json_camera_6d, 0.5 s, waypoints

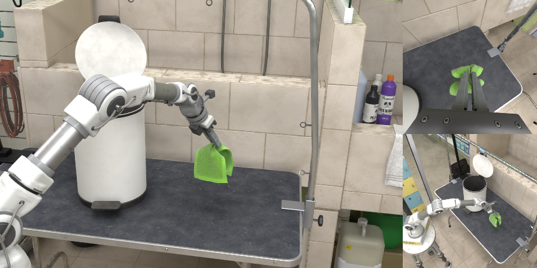R 47 29 1600, 39 59 71, 73 27 -63, 7. Camera 906, 2 -92 -39
{"arm": {"position": [0.047, 0.029, 1.600], "rotation": [0.563, -0.762, 0.320, 0.727, 0.272, -0.631], "gripper": 0.007}}

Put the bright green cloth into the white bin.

{"arm": {"position": [-0.070, -0.123, 1.576], "rotation": [0.494, -0.789, 0.366, 0.798, 0.243, -0.552], "gripper": 0.005}}
